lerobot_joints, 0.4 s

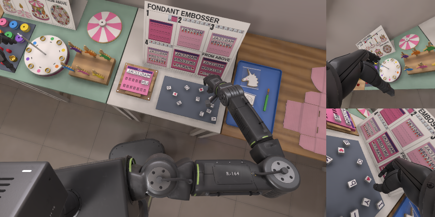R joints 95 107 -121 112 82 -30 -4, 370 -471 74, 0 1 -100, 98 18 0, 12, tips 12 22 104, 13 57 105, 5 36 62, -8 34 56, -18 33 50. L joints 132 54 -115 116 83 -70 62, 510 204 350, 0 0 -100, -100 0 0, 81, tips 13 10 103, 18 -89 104, 3 -90 105, -11 -90 102, -24 -88 86. Torso joints 781. Base. Camera 140 -239 909, 20 -2 -98, -17 -99 -1
{"right_j1.pos": 95.3, "right_j2.pos": 106.6, "right_j3.pos": -120.7, "right_j4.pos": 112.1, "right_j5.pos": 81.5, "right_j6.pos": -29.8, "right_j7.pos": -4.1, "right_grip.pos": 15, "right_thumb_x.pos": 12.1, "right_thumb_y.pos": 22.1, "right_thumb_z.pos": 104.5, "right_index_x.pos": 12.7, "right_index_y.pos": 56.8, "right_index_z.pos": 105.2, "right_middle_x.pos": 5.2, "right_middle_y.pos": 36.3, "right_middle_z.pos": 62.4, "right_ring_x.pos": -8.1, "right_ring_y.pos": 33.8, "right_ring_z.pos": 55.6, "right_little_x.pos": -18.2, "right_little_y.pos": 32.7, "right_little_z.pos": 50.0, "left_j1.pos": 131.8, "left_j2.pos": 54.3, "left_j3.pos": -114.5, "left_j4.pos": 115.6, "left_j5.pos": 83.4, "left_j6.pos": -70.2, "left_j7.pos": 61.9, "left_grip.pos": 100, "left_thumb_x.pos": 12.6, "left_thumb_y.pos": 10.3, "left_thumb_z.pos": 103.3, "left_index_x.pos": 17.8, "left_index_y.pos": -89.0, "left_index_z.pos": 104.3, "left_middle_x.pos": 3.3, "left_middle_y.pos": -89.5, "left_middle_z.pos": 105.2, "left_ring_x.pos": -10.6, "left_ring_y.pos": -90.1, "left_ring_z.pos": 102.1, "left_little_x.pos": -23.7, "left_little_y.pos": -87.9, "left_little_z.pos": 85.7, "t1.pos": 781.3, "forward.pos": 0.0, "left.pos": 0.0, "turn_left.pos": 0.0}

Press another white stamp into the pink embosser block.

{"right_j1.pos": 101.7, "right_j2.pos": 110.8, "right_j3.pos": -128.4, "right_j4.pos": 111.2, "right_j5.pos": 46.9, "right_j6.pos": -35.7, "right_j7.pos": 46.6, "right_grip.pos": 15, "right_thumb_x.pos": 12.3, "right_thumb_y.pos": 22.3, "right_thumb_z.pos": 104.5, "right_index_x.pos": 12.6, "right_index_y.pos": 56.3, "right_index_z.pos": 105.1, "right_middle_x.pos": 5.2, "right_middle_y.pos": 36.4, "right_middle_z.pos": 62.6, "right_ring_x.pos": -8.1, "right_ring_y.pos": 33.6, "right_ring_z.pos": 54.8, "right_little_x.pos": -18.1, "right_little_y.pos": 32.7, "right_little_z.pos": 50.1, "left_j1.pos": 131.9, "left_j2.pos": 54.2, "left_j3.pos": -114.5, "left_j4.pos": 115.5, "left_j5.pos": 83.6, "left_j6.pos": -70.3, "left_j7.pos": 61.7, "left_grip.pos": 100, "left_thumb_x.pos": 12.6, "left_thumb_y.pos": 10.3, "left_thumb_z.pos": 103.3, "left_index_x.pos": 17.8, "left_index_y.pos": -89.0, "left_index_z.pos": 104.3, "left_middle_x.pos": 3.3, "left_middle_y.pos": -89.5, "left_middle_z.pos": 105.2, "left_ring_x.pos": -10.6, "left_ring_y.pos": -90.1, "left_ring_z.pos": 102.1, "left_little_x.pos": -23.7, "left_little_y.pos": -87.9, "left_little_z.pos": 85.7, "t1.pos": 779.7, "forward.pos": 0.1, "left.pos": 0.1, "turn_left.pos": 0.0}
